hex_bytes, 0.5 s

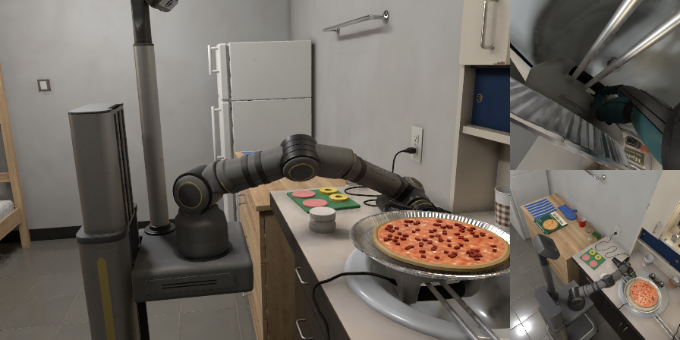R 373 368 822, -5 -32 -95, 20 93 -32, 0, tips 27 65 79, 24 92 102, 5 34 54. Base. Camera 493, -1 24 97, 100 3 0

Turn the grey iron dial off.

85180E83A800800800FFF80080080080A7F2809800800800800800800
